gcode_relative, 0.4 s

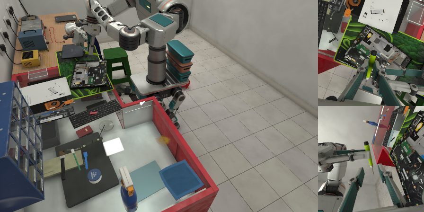R 549 57 976, -29 94 -16, 44 -2 -90, 43. L 560 132 994, 27 5 -96, 17 -98 0, 14. Camera 671 1339 1595, -33 -65 -68, -90 43 3

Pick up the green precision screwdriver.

T1 G91 G1 X-9.6 Y35.4 Z-3.9 A0.5 B0.6 C-0.2 S31.9
T2 G91 G1 X0.0 Y-0.1 Z0.0 A0.0 B0.0 C0.0 S9.2
